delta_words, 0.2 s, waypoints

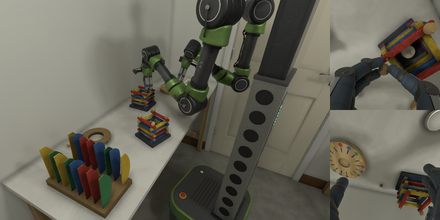R 119 408 1144, -24 95 19, -19 14 -97, 125, tips 0 -72 145, 12 71 146, -12 70 146. L -86 451 1036, 0 100 0, -36 0 93, 9, tips 0 14 145, 12 -11 146, -12 -13 147. Base. Camera 1381, 3 50 87, 100 -5 0

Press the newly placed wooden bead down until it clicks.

R up 1t500500500i500500500m500500500 L left 9 down 3 away 2 tipaway 0 close 9t500497499i500501500m500503499
